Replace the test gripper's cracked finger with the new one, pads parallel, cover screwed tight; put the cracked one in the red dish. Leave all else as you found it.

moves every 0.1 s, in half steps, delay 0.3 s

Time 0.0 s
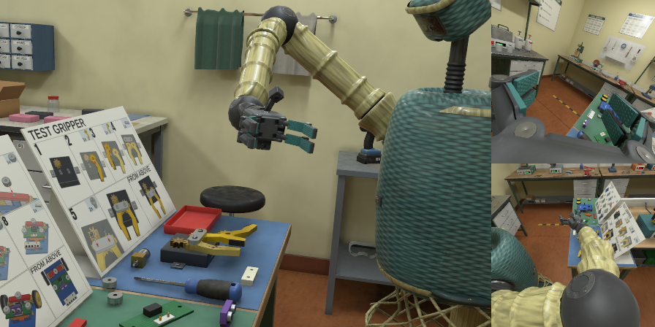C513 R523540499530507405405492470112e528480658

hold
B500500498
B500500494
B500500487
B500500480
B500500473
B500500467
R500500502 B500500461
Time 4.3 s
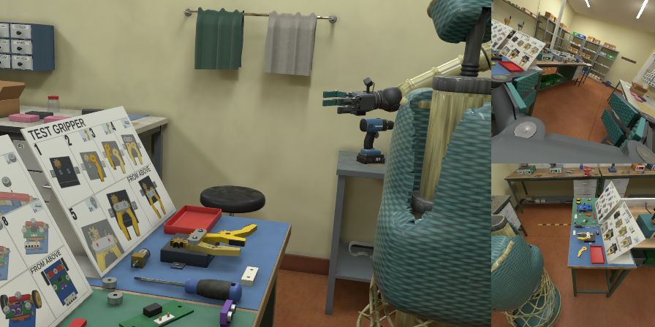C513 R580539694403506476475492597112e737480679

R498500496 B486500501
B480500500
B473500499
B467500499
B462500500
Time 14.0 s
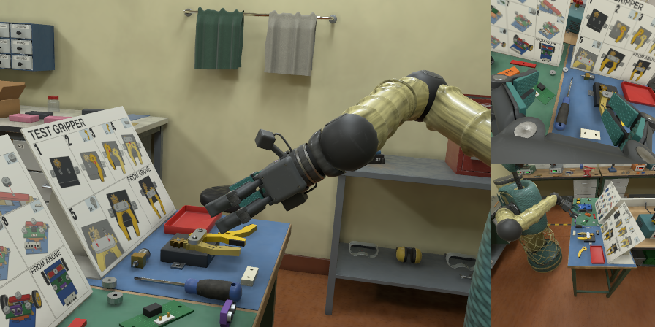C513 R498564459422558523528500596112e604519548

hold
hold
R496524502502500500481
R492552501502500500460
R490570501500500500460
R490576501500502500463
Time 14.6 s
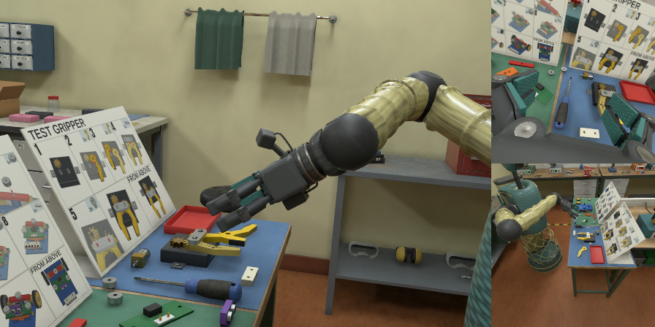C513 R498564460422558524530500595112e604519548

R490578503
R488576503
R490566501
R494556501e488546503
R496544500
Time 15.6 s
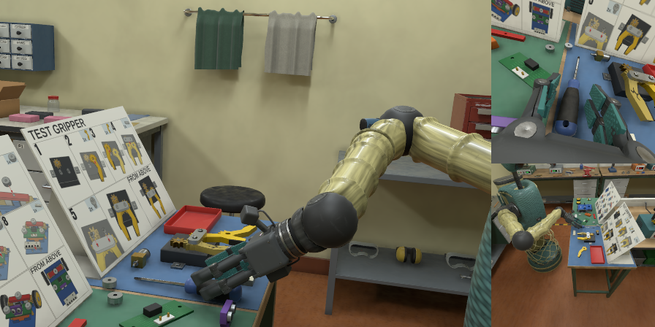C513 R494595461422557525531500595055e595540549

R500498500500500500460
R500498500500500500460
R500500500500500500461
hold
hold
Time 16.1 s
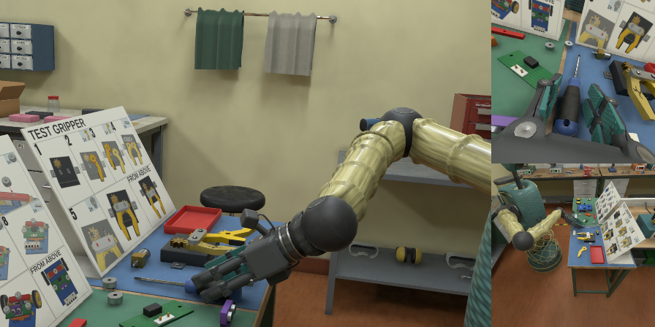C513 R494597461422557525531500595039e595541549

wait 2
R502472500
R506442505499498494500
R514418518496498483500
R521408530493498473500
R524402541490498465500e566420507
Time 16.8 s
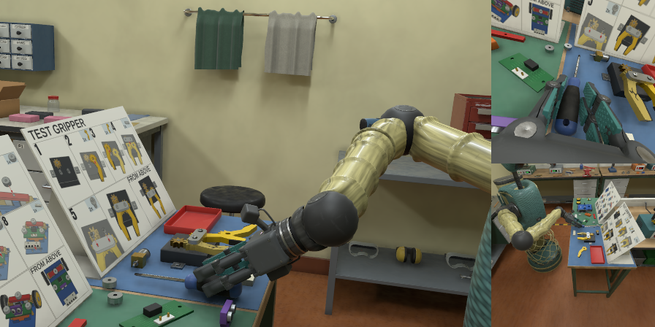C513 R494593461422558525531500595032e596539549

R525402545488496460500
R527406551487496456500
R528412557485496454500e546454499
R529424569485494450500e532474501
R530440580487494448500e518482500
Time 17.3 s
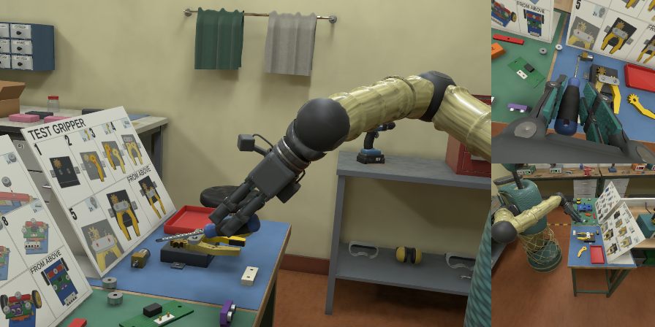C513 R500568471442580518528499596032e610519550

R530458580487494448500e504488496
R528472575489494451500e494496495
R522482561492496461500
R514492542495498473500
R506496521498498486500
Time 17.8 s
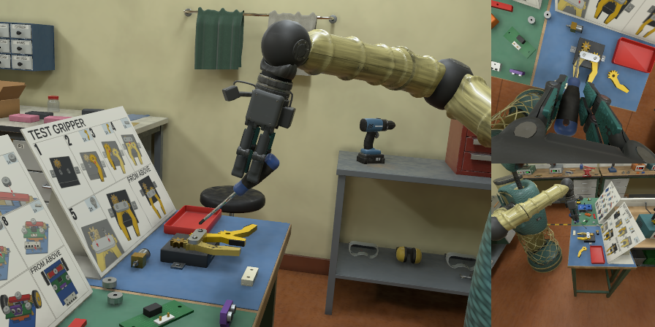C513 R508552490483598504522500598032e618512551

R501498508
R500500502502500498500
hold
hold
R500524498
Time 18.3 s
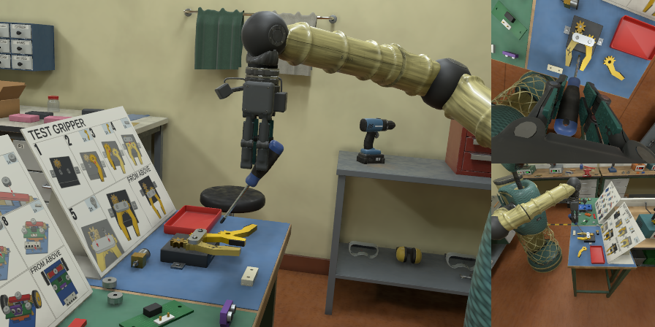C513 R511550498500600500520501598032e617512550

R502548500
R502562500
R498560500e497534512
R482540502
R467518506
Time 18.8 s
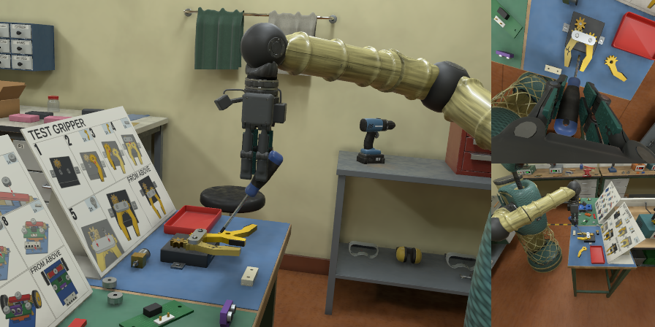C513 R511557498500600500520500598032e617514551

R461502506
R461496506
R461490508
R461488508
R461488508
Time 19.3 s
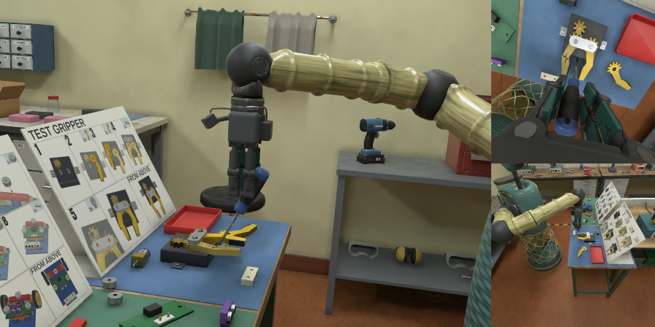C513 R504564499501600500520500598032e612518551

R461490508502500504500
R463494508
R467496506
R477498504
R490498501
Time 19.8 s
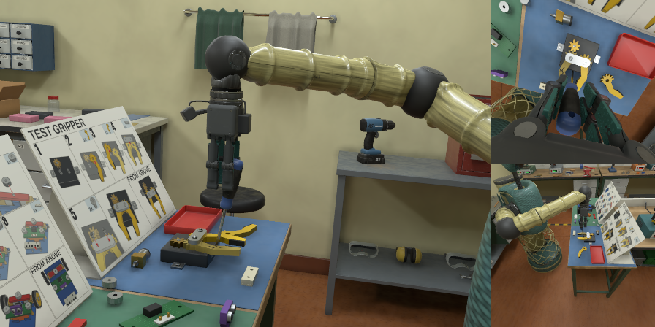C513 R495562501501600500520500598031e604517547

hold
hold
hold
R504480498
R508460499500504498500e500488496
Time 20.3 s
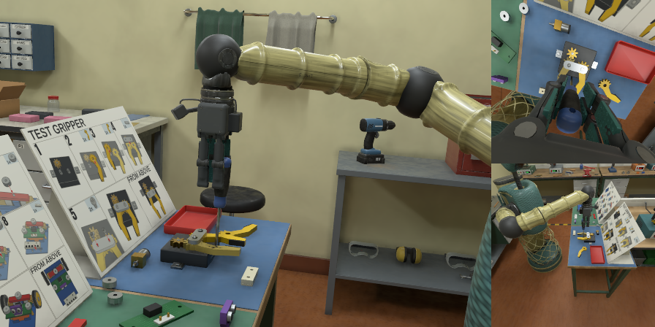C513 R490561502500600500520500598031e601517545

R506440503500528498500e497472488
R493438513500554500500e496458481
R475452525498580500500
R464478532498598500500
R464498532500606500500
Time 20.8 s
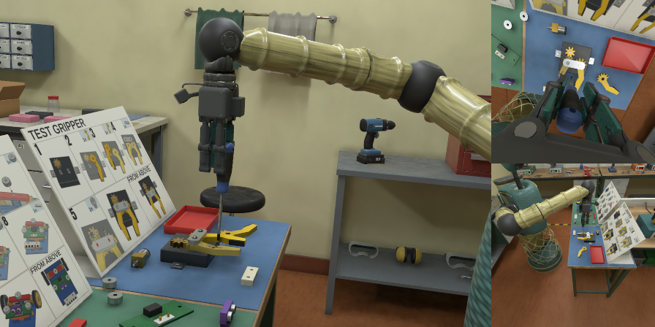C513 R491552503500600500534500594031e601514544

R475504527500604502500
R492502515502594502500e503480492
R505500507500584502500
R508500501500568502500
R506498499500552500500
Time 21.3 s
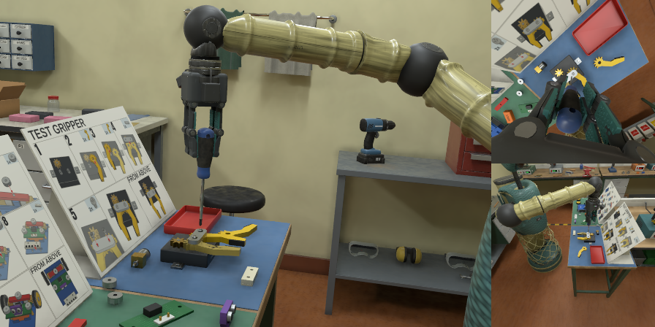C513 R483548511500600499595500530031e599504539

R504498498500536500500
R502500498498526500500
R502500498498514500500
R502498500500506498500
R500498500
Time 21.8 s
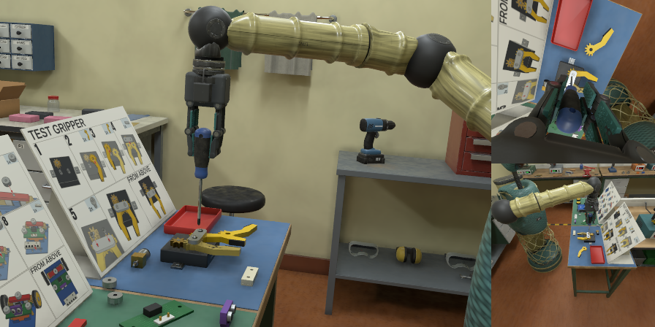C513 R485548511499600499598501481031e602499538

hold
hold
hold
hold
hold
hold
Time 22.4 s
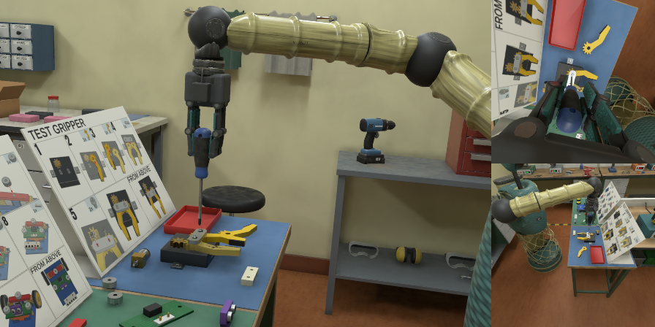C513 R485548511500600499597500474031e602499537

R500504500500502500500
R500508502498504498500
R502508502
R502508500500502500500
R502506500
R500506500
R500510500
R500512500500498500500
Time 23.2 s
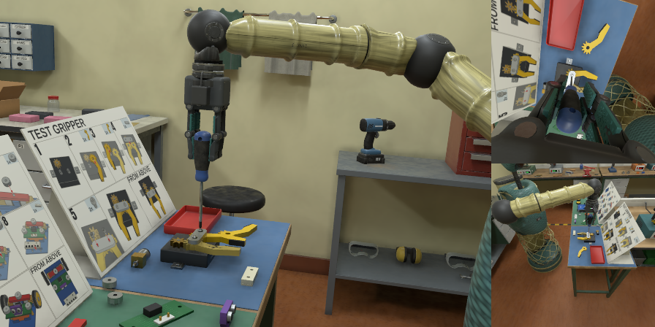C513 R485550511501600498596499472031e602499538

R498508498498484500500
R496508500500468498500
R492508499500450498500
R492508499500434498500e485532508
R490508497498416500500
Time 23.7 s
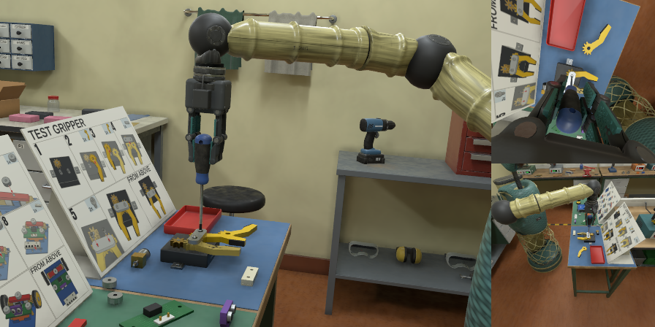C513 R485551512500600498597500476031e602500538

R490508497498402500500
R489508495498396500500
R489508491500396500500
R491508491500394500500e483534506
R495508489498394500500e487536509
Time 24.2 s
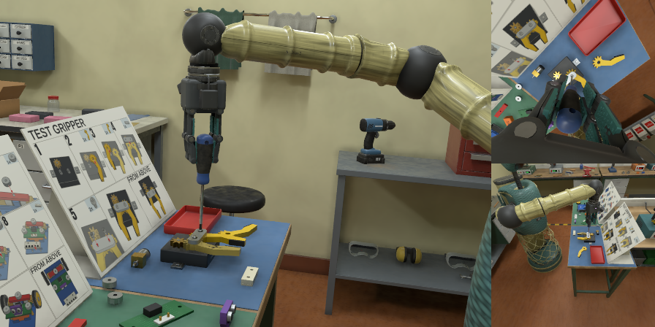C513 R483551511501600499594499533031e598506539

R497508490498394500500e489532509
R499508488498392500500e493530509
R500508486498390500500e493530507
R503508488498388500500e495530510
R505508489498390500500e499532512
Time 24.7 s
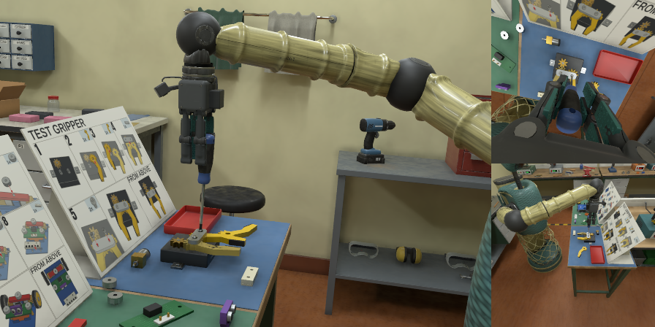C513 R481551509502600501516498599031e593513540

R507508491498392500500
R509508493498394500500
R509508495496394498500
R510508497498392498500e505532513
R510508499498394500500e506536515
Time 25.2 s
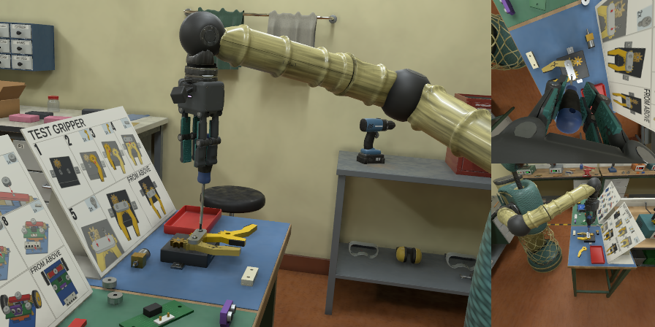C513 R482551506500600503424498565031e592519542

R512508501496394500500e508532515
R510508503496406500500e515504510
R506508503498426498500e524464501
R504508500498452498500e521456496
Re510478497
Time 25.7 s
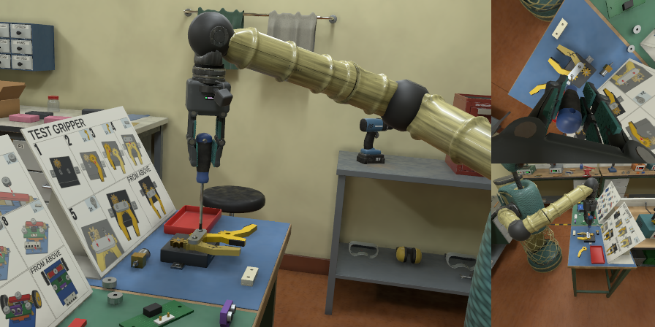C513 R485551505499600503402499482031e594525545

hold
hold
R500506500
R500496500498498500500
R500486500498504500500
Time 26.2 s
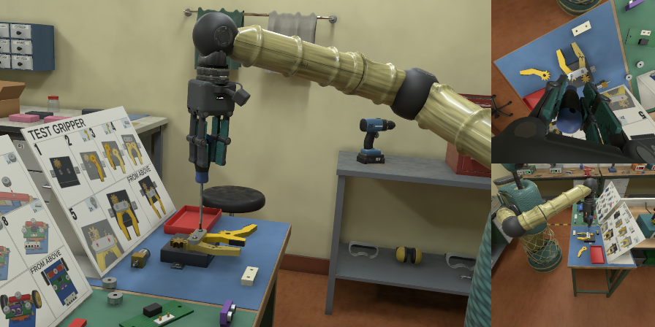C513 R487551505498600502421499439031e598518544

R498484498498530500500
R494492495500558500500
R490498495500580500500
R488500497500596502500
R488498499500602502500
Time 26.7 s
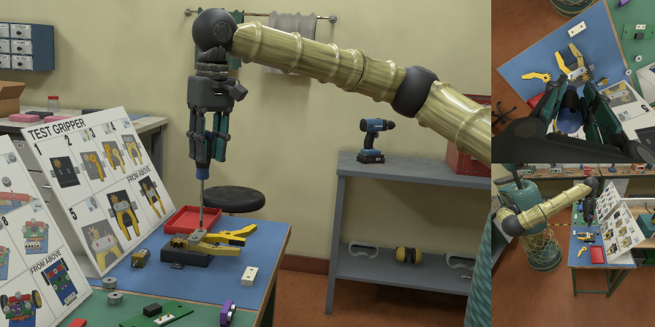C513 R486549505498600501412499452031e598517544

R488498501500604502500e494474485
R488500503500606500500e494476485
R489500507500608500500e494472483
R491498509502610502500e498470484
R493498509502610502500
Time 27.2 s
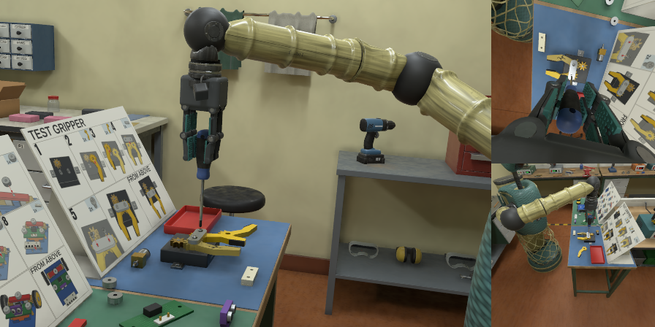C513 R483549505499600502408499540031e596509540

R495498510500608500500
R497498512500608500500
R498498514500610502500
R503498512500610502500
R507498511500610502500
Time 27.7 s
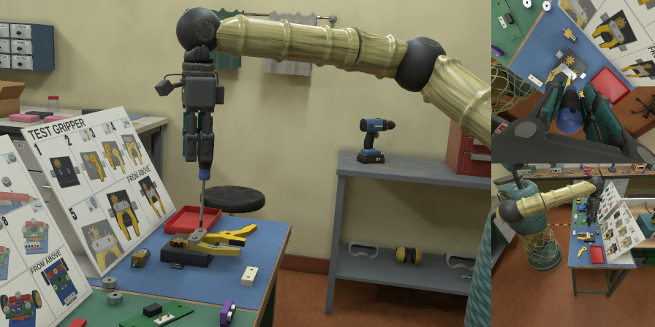C513 R481550507502600502477499597031e596502535

R509498511500610500500
R509498509500610500500
R509498507500608500500
R512498503500608500500e516466484
R514498502500610500500
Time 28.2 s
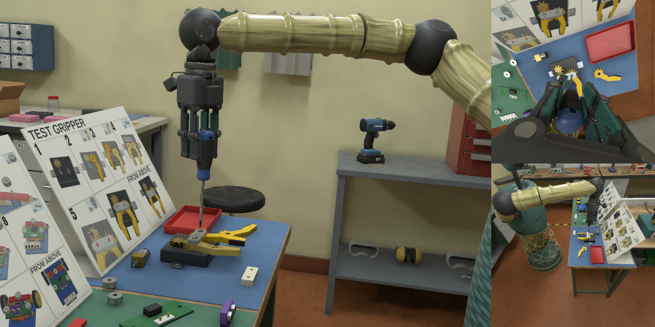C513 R482549511502600499572499569031e599493532

R514498500500608500500
R510498497500600502500
R509498495500590502500
R507498495500574500500
R505498494500558500500
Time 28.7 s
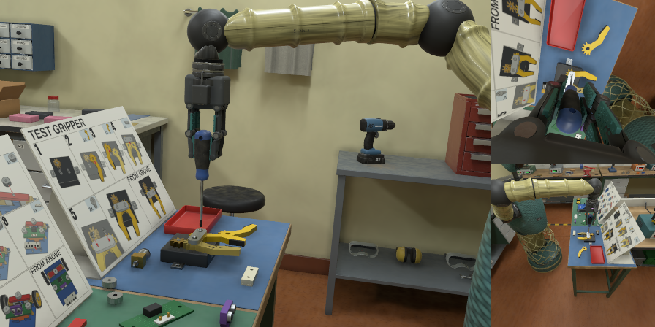C513 R485550512501600498597498474031e603482526

R503498494500542500500
R502498496500528500500
R502498498500516500500
R502500500500508500500
R500500500500504500500
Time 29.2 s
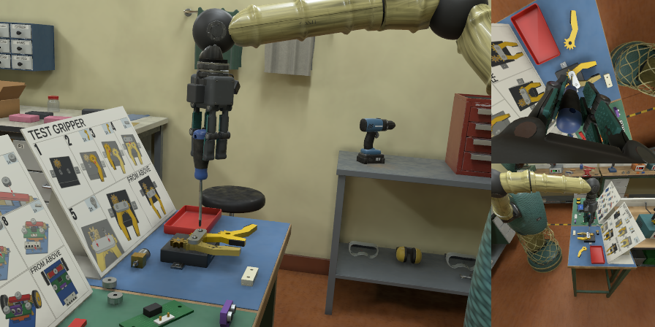C513 R487549511499600498560499420031e605474520

hold
hold
hold
R502502498
R502508496
R500512498500496500500
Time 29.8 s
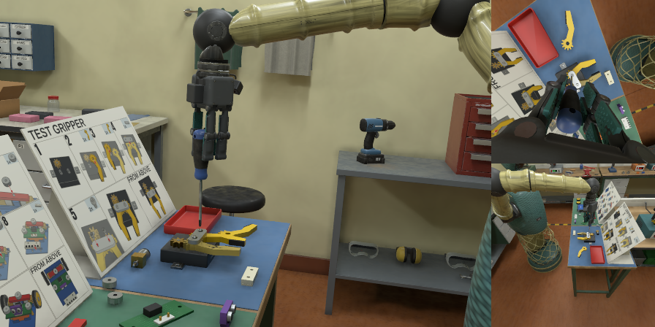C513 R487549511499600498555499416031e605472518

R500512500500490500500
R498508502500476500500
R496504504500458500500
R491504505500428498500
R489504505500402498500
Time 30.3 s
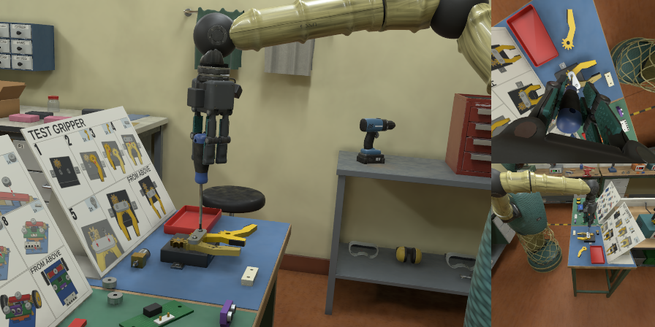C513 R487551510499600498559499420031e605473519

R489504505498390500500
R488504503498390500500e486556539
R488504499498390500500
R488506497498388498500
R489506493498388500500
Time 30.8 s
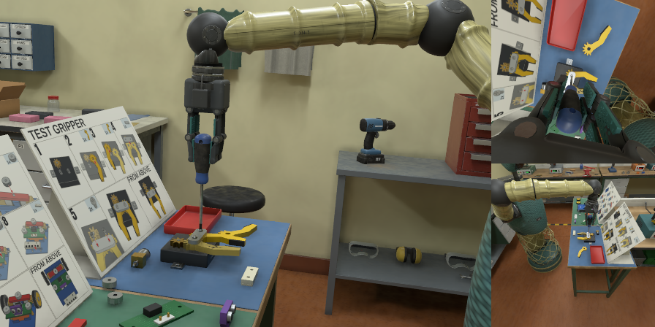C513 R485551512501600499599499486031e603482526

R491506491498388500500
R493506489498390500500
R493506489498390498500
R495506487498388498500
R499506488498388500500
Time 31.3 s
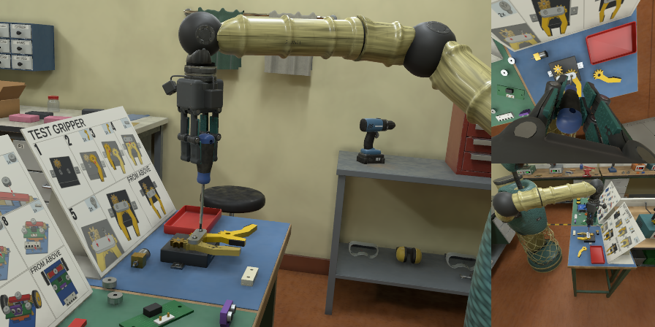C513 R482551510502600501562498578031e598494532

R503506488498390500500
R505506489498390500500e498540522
R505506489498388498500e496540520
R507506491498388498500e500540520
R511506493498390498500
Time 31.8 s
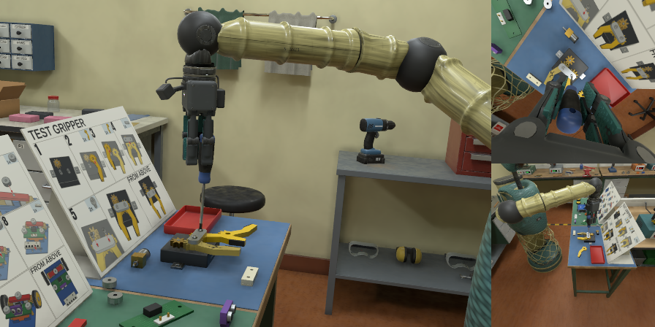C513 R482551507501600503464498593031e596502536

R513506495498392500500
R512506497498392500500
R512506501498394498500
R510506501500396498500
R510506503500410498500
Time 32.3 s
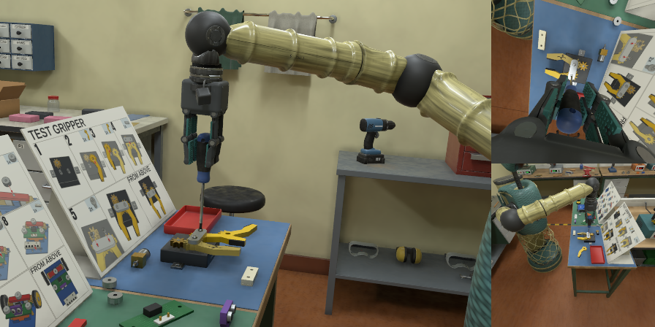C513 R484551505498600503404498527031e597510541

R506506503500430498500e499528510
R504504502498458498500
hold
hold
hold
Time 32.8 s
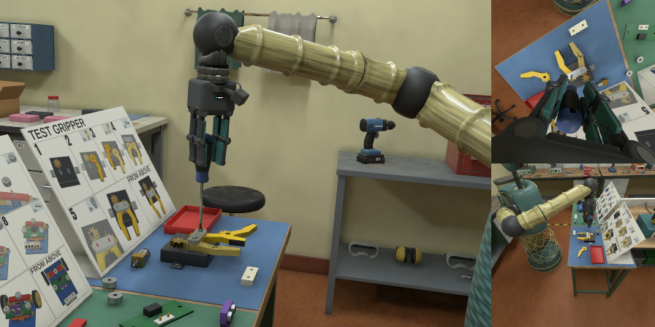C513 R487551506497600501419499441031e598517544

R498496500498508498500
R498486498498518500500
R496486496500540500500
R494492495502562500500
R490498497500582500500
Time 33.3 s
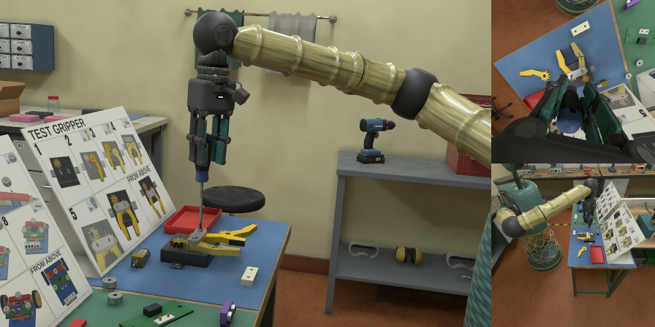C513 R487551506498600500418498442031e598518545

R488500497500596502500
R488500499500602500500
R488496501500606500500e492474483
R488498503500608502500e494476485
R489500507502608502500e498472486
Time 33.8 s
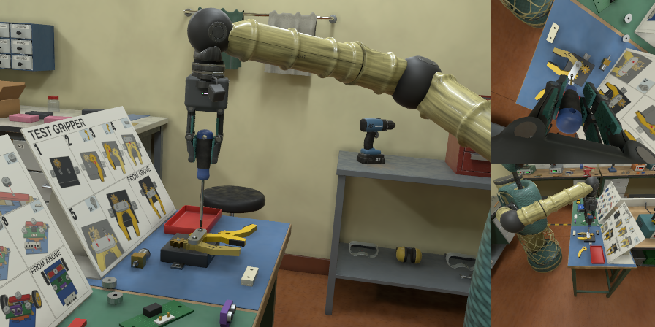C513 R484549505499600502400498509031e597512541

R493498507500606502500
R493498509500606500500
R495500511500608500500
R497498512500608502500
R501496512500608502500
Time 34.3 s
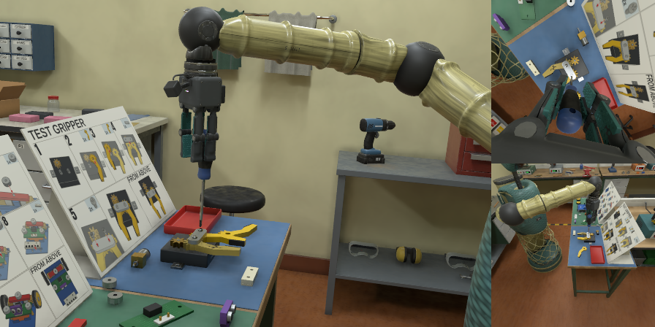C513 R482549506500600502446498584031e596504537

R505498511500608500500
R507500511500606500500
R507498509502606500500
R509496507500608500500e514470485
R511498505500608500500
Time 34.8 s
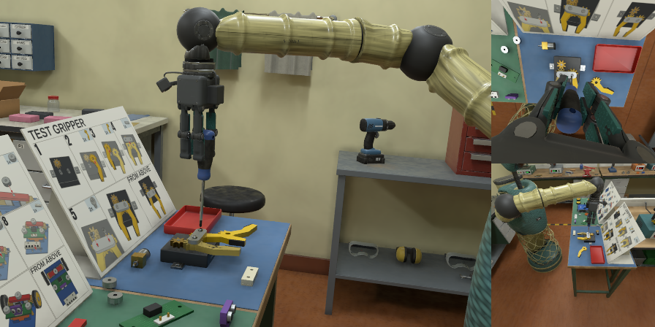C513 R482549510502600500552499585031e597496533

R513500505500608500500
R512496501500606502500
R512496497500606502500
R513498495500604500500
R511500495500596500500
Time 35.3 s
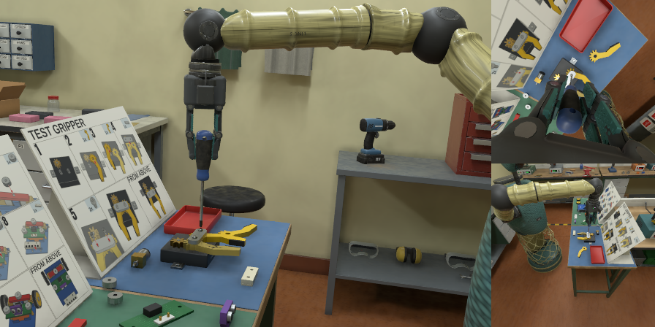C513 R484549512502600498600498501031e601486529

R507498495500584500500
R505498494500562500500
R505500494500540500500
R502504496500522500500
R500506500
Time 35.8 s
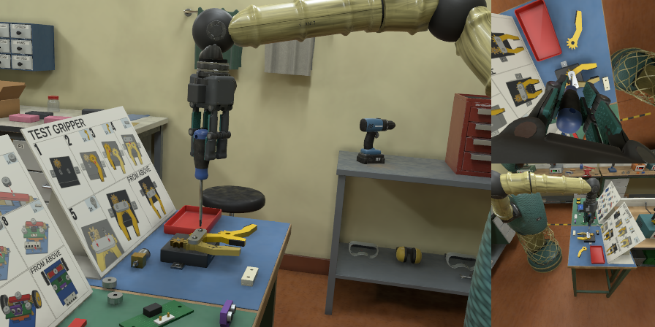C513 R487549511500600497565498424031e605475521

R498510502500496500500
R498512502500486500500
R498506502500470500500
R498504504500452500500
R493504505500426500500
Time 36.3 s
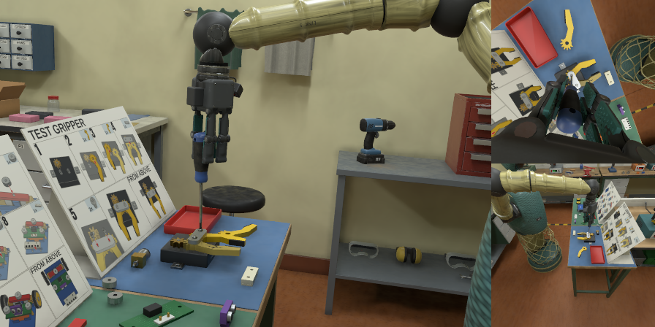C513 R487551510499600498556498417031e605473519

R491504505500402498500
R488504503500390498500e484556540
R488504501498388498500e482556536
R488504501498388500500e483552530
R488504497498388500500
